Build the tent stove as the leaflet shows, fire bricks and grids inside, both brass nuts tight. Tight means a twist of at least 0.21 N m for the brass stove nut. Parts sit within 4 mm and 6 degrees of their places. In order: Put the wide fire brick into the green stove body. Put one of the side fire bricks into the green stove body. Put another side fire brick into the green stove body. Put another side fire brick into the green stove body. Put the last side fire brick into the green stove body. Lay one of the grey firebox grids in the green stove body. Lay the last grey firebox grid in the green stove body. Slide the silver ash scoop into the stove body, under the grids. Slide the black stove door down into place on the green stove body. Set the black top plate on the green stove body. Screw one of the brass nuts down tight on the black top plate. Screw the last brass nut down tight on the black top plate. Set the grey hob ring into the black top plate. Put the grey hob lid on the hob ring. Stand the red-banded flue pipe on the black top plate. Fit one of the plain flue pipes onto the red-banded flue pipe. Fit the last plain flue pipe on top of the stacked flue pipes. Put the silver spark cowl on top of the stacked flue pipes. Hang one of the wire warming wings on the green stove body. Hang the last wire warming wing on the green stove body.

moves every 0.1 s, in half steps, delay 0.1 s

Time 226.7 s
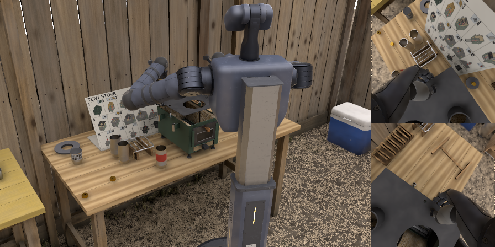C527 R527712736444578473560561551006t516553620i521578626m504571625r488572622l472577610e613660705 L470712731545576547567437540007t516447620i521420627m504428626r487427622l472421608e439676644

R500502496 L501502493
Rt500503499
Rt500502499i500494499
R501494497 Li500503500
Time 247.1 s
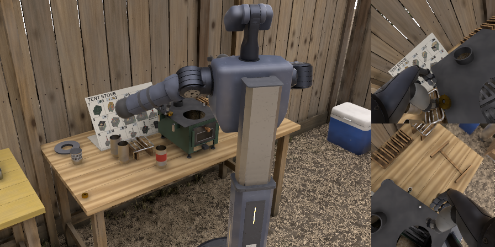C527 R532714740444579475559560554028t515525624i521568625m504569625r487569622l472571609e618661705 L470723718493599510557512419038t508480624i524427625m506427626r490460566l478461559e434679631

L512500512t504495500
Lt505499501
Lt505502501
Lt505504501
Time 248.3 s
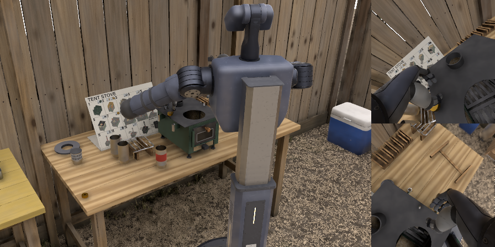C527 R533714740444579475559560554028t515525624i521568625m504569625r487569622l472571609e618661705 L477722720493599511557513419035t521477624i524427625m506427626r490460566l478461559e438682636

L485502474t494509500
L475502481t492504500
L470502488t490499500
L469500499t490494500
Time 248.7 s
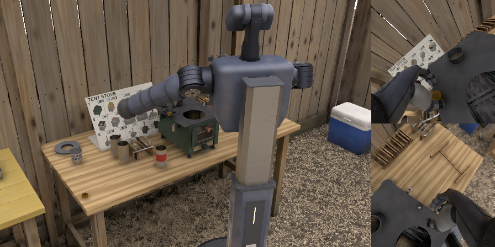C527 R533713740443579475559560554028t515525624i521568625m504569625r487569622l472571609e618661705 L475723715493599511557512419050t519492625i524427625m506427626r490460566l478461559e436680632

L472500511t493489499
L483500519t498489499
L495500522t501490499
L507498523t503493500
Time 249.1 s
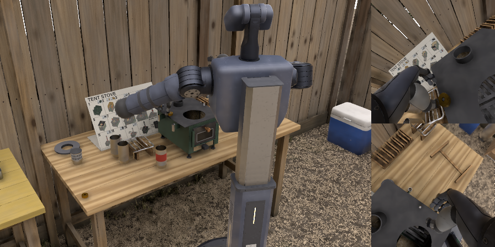C527 R532714740444579475559560554028t515525624i521568625m504569625r487569622l472571609e618661705 L470723717493599510558513419040t509482624i524427625m506427626r490460566l478461559e434678630

L515498522t505495500
L523500516t507498500
L527502510t508501501
L528502498t508504501
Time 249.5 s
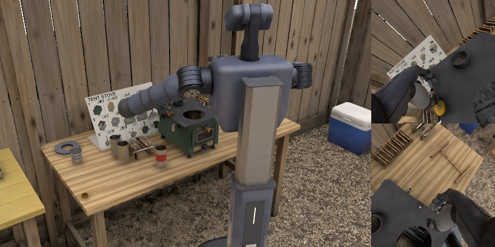C527 R532713740444579475559560554028t515525624i521568625m504569625r487569622l472571609e618661705 L472722721493599511557513419031t511473623i524427625m506427626r490460566l478461559e436680634

L525502488t506506502
L517504481t504508502
L508504474t501510502
L497504470t499511501
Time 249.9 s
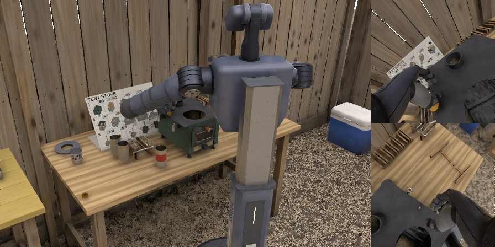C527 R533714740444579475559560554028t515525624i521568625m504569625r487569622l472571609e618661705 L477722720493599511557513419031t521473624i524427625m506427626r490460566l478461559e438682636

L487504473t495511501
L478506477t492510500
L468504484t488508500
L463502493t486502500e482480484
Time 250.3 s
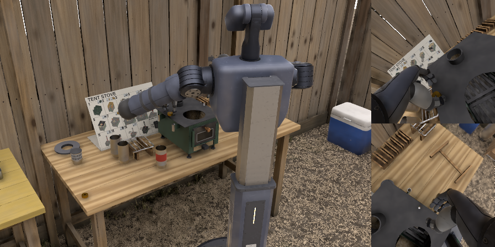C527 R533714740443578475559560554028t515525624i521568625m504569625r487569622l472571609e618661705 L476723716494599511557513419045t526487625i524427625m506427626r490460566l478461559e436681632

L465502506t486494500
L475502518t490487499
L492500526t496486499
L508500525t500489499
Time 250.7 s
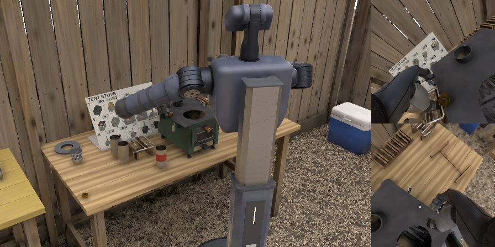C527 R532713740444579475559560554028t515525624i521568625m504569625r487569622l472571609e618661705 L469723717493599510558513419043t509485624i524427625m506427626r490460566l478461559e434678630

L516498519t502493500
L522500514t506496500
L526500508t507499501
L526502499t507503501
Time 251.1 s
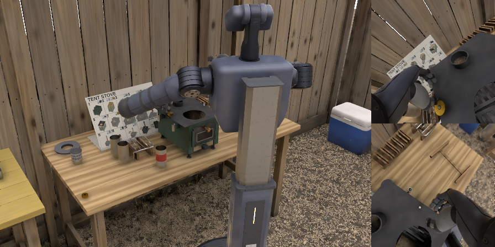C527 R532713740444579475559560554028t515525624i521568625m504569625r487569622l472571609e618661705 L473723721493599511557513419031t509473623i524427625m506427626r490460566l478461559e436680634

L526502490t507506502
L519504480t506508502
L510504473t504510502
L497504470t500512502
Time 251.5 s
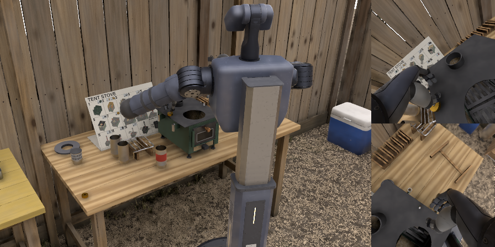C527 R533714740444579475559560554028t515525624i521568625m504569625r487569622l472571609e618661705 L477722720493599511557513419029t519471623i524427625m506427626r490460566l478461559e438682636

L486504471t496513501
L477506475t492513501
L469506481t488511501
R496498497 L463504491t485506500
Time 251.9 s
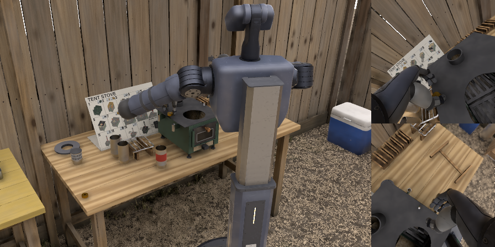C527 R533714740443578475559560554028t515525624i521568625m504569625r487569622l472571609e618661705 L476723716494599511557513419044t527486625i524427625m506427626r490460566l478461559e436681632

L464502504t485497499
L475502516t488489499
L490500527t495486499e502494514
R504502503 L508500525t499489499
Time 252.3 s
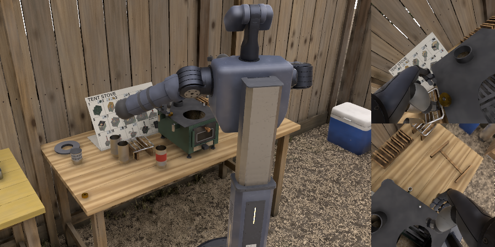C527 R532713740444579475559560554028t515525624i521568625m504569625r487569622l472571609e618661705 L469723717493599510558513419045t509487624i524427625m506427626r490460566l478461559e434679630

R504500500 L514498520t502492500
L511500510t505495500
Lt508497501
Lt508500501
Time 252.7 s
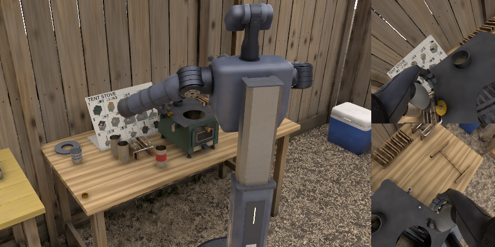C527 R533713740444579475559560554028t515525624i521568625m504569625r487569622l472571609e618661705 L471723721493599511557513419034t509476623i524427625m506427626r490460566l478461559e436679634

Lt506502501
L504500500t505504501
L514500502t504505501
L523500502t504506501
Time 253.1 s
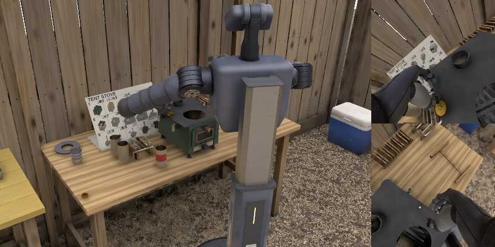C527 R533713740444579475559560554028t515525624i521568625m504569625r487569622l472571609e618661705 L472723721493599511557513419032t514474624i524427625m506427626r490460566l478461559e436680634

L527502496t504507501
L523502489t503509501
L517502481t501510501
L508502474t499510501
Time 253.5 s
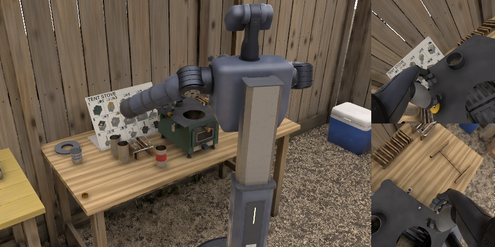C527 R533714740444579475559560554028t515525624i521568625m504569625r487569622l472571609e618661705 L476723721493599511557513419033t520475624i524427625m506427626r490460566l478461559e438681636

L496504473t496510501
L485502474t494508500
L477502480t491505500
L470502488t490501500
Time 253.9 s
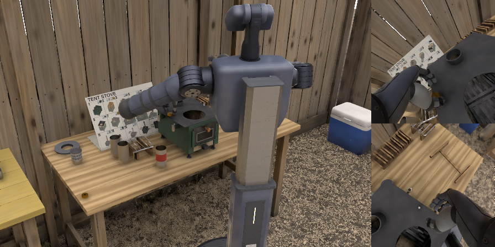C527 R533713740443579475559560554028t515525624i521568625m504569625r487569622l472571609e618661705 L476723716493599511557513419045t523487625i524427625m506427626r490460566l478461559e437681633

L466502498t489495500
L469500508t490490499
L478500519t494487499
L492500526t499488499
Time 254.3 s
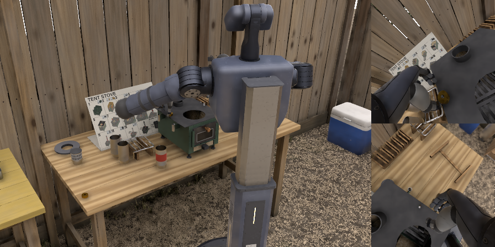C527 R532713740444579475559560554028t515525624i521568625m504569625r487569622l472571609e618661705 L470723716493599510558513419044t510486624i524427625m506427626r490460566l478461559e434679630

L507498523t502492499
L514498520t504494500
L522500514t505497500
L526500508t506500501
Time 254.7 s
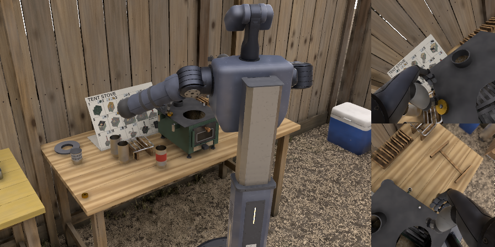C527 R533713740444579475559560554028t515525624i521568625m504569625r487569622l472571609e618661705 L472723721493599510557513419032t510474623i524427625m506427626r490460566l478461559e436680633

L524502500t505504501
L522502490t505507501e505502506
L516502482t503508501
L508502474t502511502
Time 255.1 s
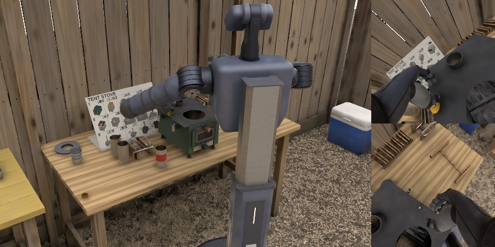C527 R533713740444579475559560554028t515525624i521568625m504569625r487569622l472571609e618661705 L476723721493599511557513419029t516471623i524427625m506427626r490460566l478461559e438682636

L497502470t499512502
L488504470t495514502
L479504475t491518502
L472504478t489521502
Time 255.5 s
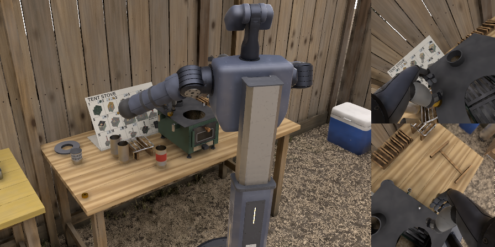C527 R533714741443578475559560553028t515525624i521568625m504569625r487569622l472571609e618661705 L476722718493599512558513419027t528469622i524427625m506427626r490460566l478461559e437681633

R497496495 L467504482t487523502
L467506487t481524502
L467508476t477523502
L470510459495500503500t473521502
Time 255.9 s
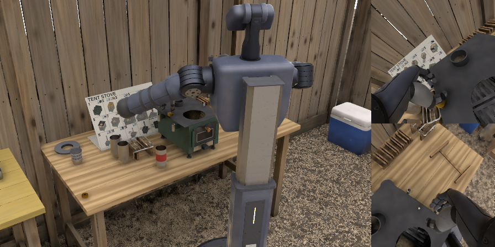C527 R533714741443578475559560553028t515525624i521568625m504569625r487569622l472571609e618661705 L473722718494599512558513420035t537477622i524427625m506427626r490460566l478461559e435679631

L488512451489502501500t467521501
L507514450485504496500t460522501
R494496492 L518518463482504495500t457523500
L521522488482504495500t466514497
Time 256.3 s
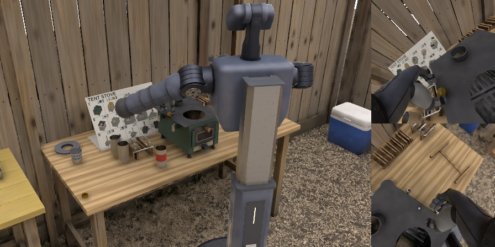C527 R533713740443578475559560554028t515525624i521568625m504569625r487569622l472571609e618661705 L474722710497600506559506420049t515491625i524427625m506427626r490460566l478461559e433678629

R499502503 L524506513491504495500t501490501
R508502507 L521500517t514484502
R510500502 L513498509t515485502
Lt509492500
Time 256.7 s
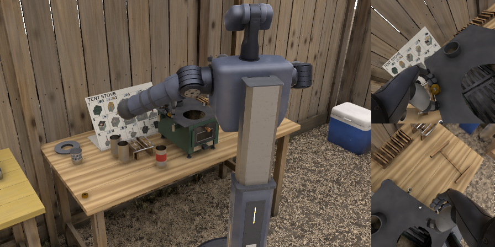C527 R533714740444579475559560554028t515525624i521568625m504569625r487569622l472571609e618661705 L478724712500600501558500419043t509485624i524427625m506427626r490460566l478461559e436681632

hold
R496500500 L496500497
R496502502
L500500500
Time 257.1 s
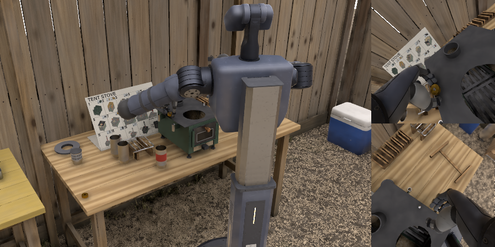C527 R533713740444579475559560554028t515525624i521568625m504569625r487569622l472571609e619661705 L478724712500600501558501418038t515480624i524427625m506427626r490460566l478461559e436681632

Lt500497500i500504500m500505500e497494504
Lt500489500i500512500m500513500
Lt500489500i500512500m500513500
Lt500489500i500511500m500506499
